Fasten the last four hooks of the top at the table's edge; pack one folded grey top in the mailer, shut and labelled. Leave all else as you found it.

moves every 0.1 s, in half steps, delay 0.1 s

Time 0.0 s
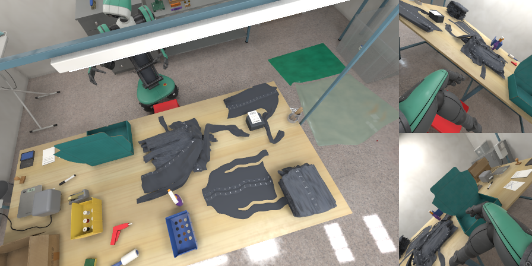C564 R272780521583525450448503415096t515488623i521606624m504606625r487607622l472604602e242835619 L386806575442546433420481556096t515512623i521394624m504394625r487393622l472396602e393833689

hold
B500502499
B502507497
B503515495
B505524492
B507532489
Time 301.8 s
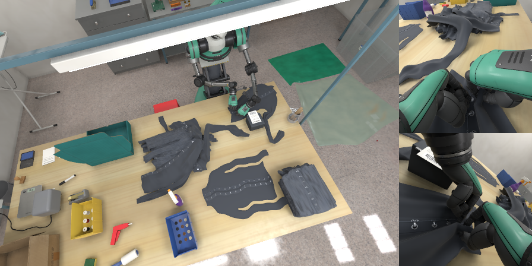C564 R550860479500599486497486401000t515540623i516555625m507545562r490543556l478542551e477837547 L556861473467588534563494577000t521456580i517454624m506457575r490460566l478461560e593818556

R497500505500496500500
hold
hold
L500502500500498500500
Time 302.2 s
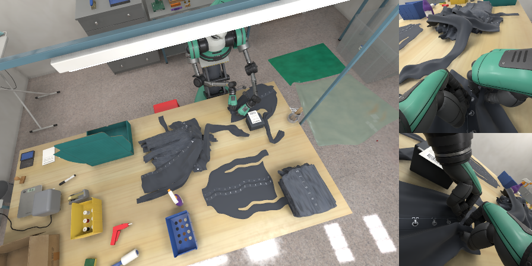C564 R550860479500599486499486401000t515540623i516555625m507545562r490543556l478542551e476838548 L556861473468588534563493577000t521456580i518454624m506457575r490460566l478461560e593818556

Li499495502
hold
Li499494502
R499500502 L502502500i499494502
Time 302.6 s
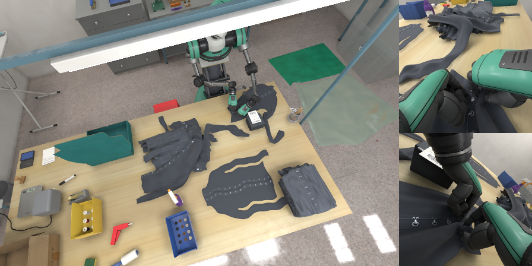C564 R550860479500599486499486401000t515540623i516555625m507545562r490543556l478542551e476838548 L556861473467588534562494578000t521456580i517453624m506457575r490460566l478461560e593819557

hold
R497500503 L501502498
R497500503
L501502498i499494502
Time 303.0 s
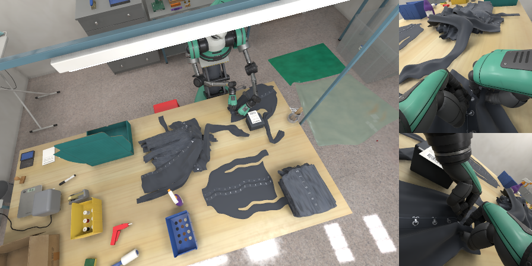C564 R550860480500599486499486401000t515540623i516555625m507545562r490543556l478542551e476838548 L556861472467588534563494578000t521456580i517453624m506457575r490460566l478461560e593818557

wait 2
R500500500
R500500498
L502498500i498494502
R500500500 L502492500
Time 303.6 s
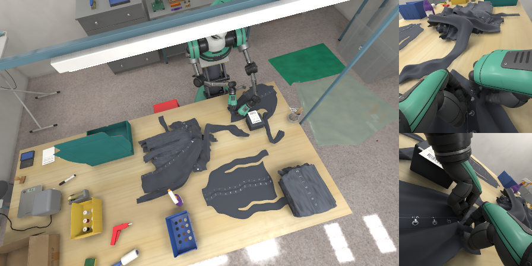C564 R550860479500599486499486401000t515540623i516555625m507545562r490543556l478542551e476838548 L556861472467588534563494578000t521456580i517452625m506457575r490460566l478461560e592818556

L502492493500506498500
L502496489500512498500i499498501
L499498486500516500500i500503499
L500502490500516498500i501505499
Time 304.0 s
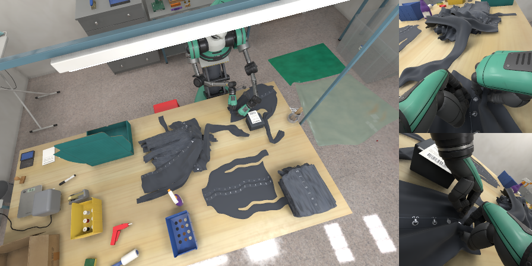C564 R550860479500599486499486401000t515540623i516555625m507545562r490543556l478542551e476838548 L557860471469588535566493574000t521456580i516446626m506457575r490460566l478461560e591816554

L496506493498518499500i501504499
L497510497497518497500
L498508499498512499500
hold
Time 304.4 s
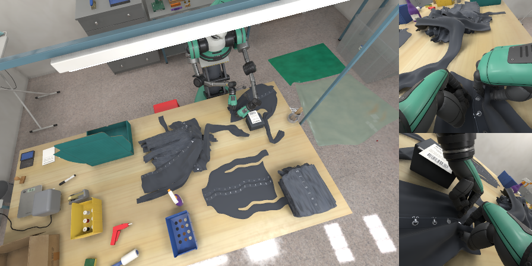C564 R550860479500599486499486401000t515540623i516555625m507545562r490543556l478542551e476838548 L557861470475589538575493566000t521456580i518453624m506457575r490460566l478461560e586808548

hold
Li499499500
hold
R500500500500498500500
R499500502
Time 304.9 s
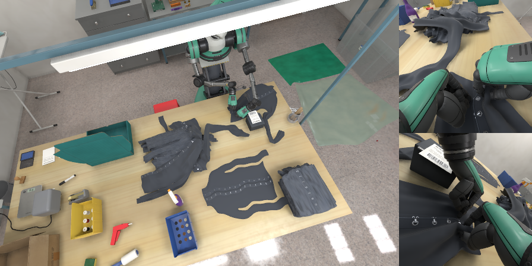C564 R550860479500599486499486401000t515540623i516555625m507545562r490543556l478542551e476838548 L557861470475589538575493565000t521456580i517454624m506457575r490460566l478461560e585806547

R499500502500496500500 Li499497501
R499500502
R499498502500496500500
R497498503 Li499497501
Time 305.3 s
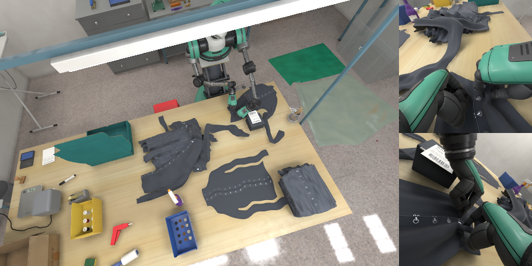C564 R549860480500599486501486401000t515540623i516555625m507545562r490543556l478542551e475838548 L557861470475589538575493566000t521456580i517453624m506457575r490460566l478461560e585806547

R497500503500498500500 L500504500
Li499496501
hold
hold
R500500502500498500500
